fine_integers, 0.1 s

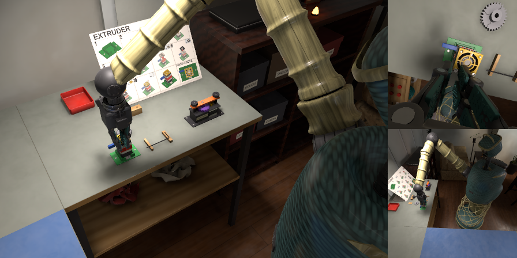R 701 -252 102, 0 0 -100, -68 -73 0, 14. Base. Camera 293 447 895, 17 -71 -68, -97 -26 2
70083,-25188,10240,29220,-11482,74,1399,0,0,0

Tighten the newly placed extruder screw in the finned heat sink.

69629,-25758,10207,31105,-4900,19,1400,22,6,-1
